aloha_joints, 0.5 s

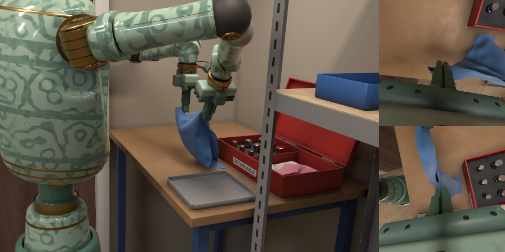R joints 115 39 -121 111 -80 50 -45, 436 -87 169, 0 47 -88, 100 0 0, 3. L joints 82 25 -78 104 -143 123 29, 437 81 157, -1 1 -100, -9 -100 -1, 2. Torso joints 370. Base. Camera -117 -1176 449, 40 88 -25, 91 -40 5
[1.431, 0.443, -1.362, 1.809, -2.496, 2.148, 0.498, 0.02, 2.001, 0.681, -2.115, 1.944, -1.392, 0.867, -0.789, 0.02, 0.370, 0.000, 0.000, 0.000]

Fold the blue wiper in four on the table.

[1.340, 0.473, -1.396, 1.929, -2.547, 2.099, 0.612, 0.00, 1.960, 0.692, -2.188, 2.059, -1.536, 0.738, -0.608, 0.00, 0.370, 0.000, 0.000, 0.000]
